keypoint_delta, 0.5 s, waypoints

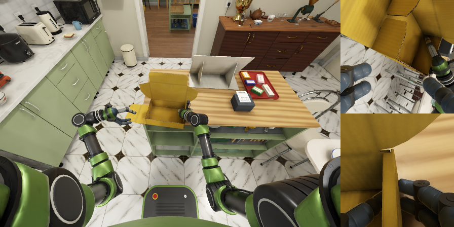R 109 711 539, 11 65 75, 99 0 -15, 3, tips 0 -12 144, 12 8 146, -12 8 146. L -232 613 413, 77 59 27, 55 -81 21, 58, tips 0 38 145, 12 -37 146, -12 -37 147. Base. Head 0 54. Camera 746, 0 81 58, 100 0 0

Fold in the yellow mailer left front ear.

R499510498507495503498495504t500530482i500476487m500475486 L406618472494453537527461542t500500500i500500500m500501499 B500500500
